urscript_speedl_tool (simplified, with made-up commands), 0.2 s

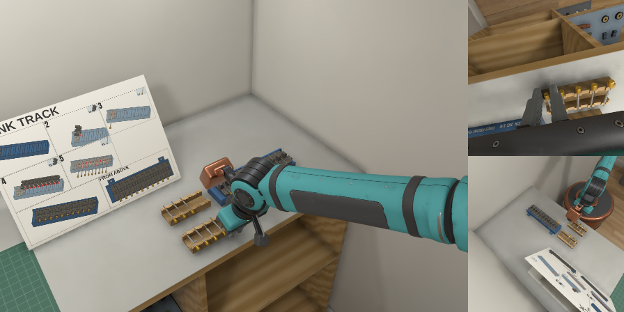R -2 796 685, -20 94 28, -81 0 -59, 14. Camera 824, 0 64 77, 100 0 0

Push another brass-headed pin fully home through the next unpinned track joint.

speedl(in_tool([0.001, -0.002, 0.000, 0.00, 0.00, 0.00]), a=5)
rq_move(254)
